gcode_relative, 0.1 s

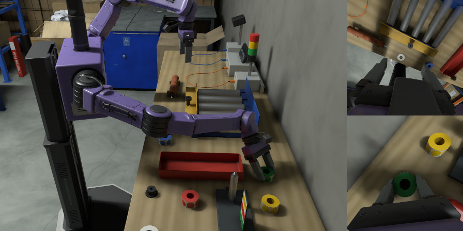R 679 -509 873, 29 -54 -79, -88 -47 0, 55. L 489 4 1151, 0 0 -100, 0 -100 0, 94. Base. Camera 180 -1274 1649, 17 83 -53, 98 -20 0

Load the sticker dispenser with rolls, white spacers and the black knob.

T1 G91 G1 X-1.3 Y-0.6 Z14.0 A0.0 B0.0 C0.0 S44.6
